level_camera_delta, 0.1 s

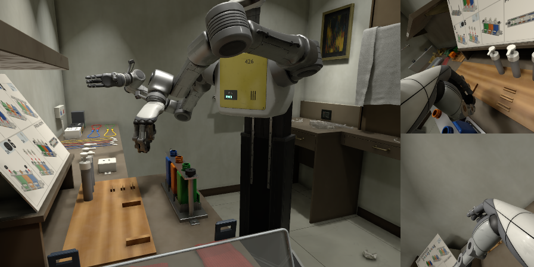R -445 -15 1214, -1 3 -100, -100 9 1, 104, tips 9 -10 133, 25 112 135, 7 113 135, -11 113 131. L -180 208 825, -1 100 -1, 23 1 97, 19, tips 16 -33 134, 25 -69 135, 6 -68 136, -12 -47 60. Base. Camera 361, 0 20 98, 100 1 0

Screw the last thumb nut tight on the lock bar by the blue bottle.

R500500500500500500500 L538485522500519499485t499489497i499507498m500505498r500501500 B500500500
